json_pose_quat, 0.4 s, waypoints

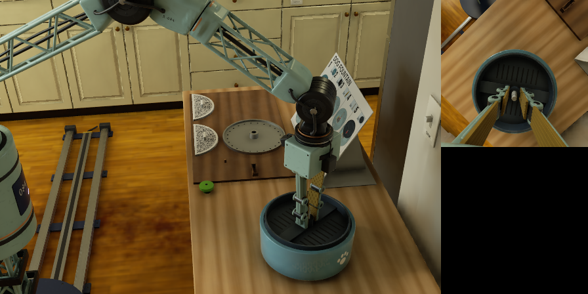R 951 -345 125, -1 0 -100, 79 62 0, 30. Base. Camera 649 -1434 1079, 6 83 -55, 99 -10 -3
{"arm": {"position": [0.951, -0.345, 0.125], "rotation": [0.004, -0.438, -0.899, 0.000], "gripper": 0.030}, "base": [0.000, 0.000, 0.000]}

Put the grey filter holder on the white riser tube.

{"arm": {"position": [0.951, -0.345, 0.105], "rotation": [0.002, -0.438, -0.899, -0.001], "gripper": 0.000}}
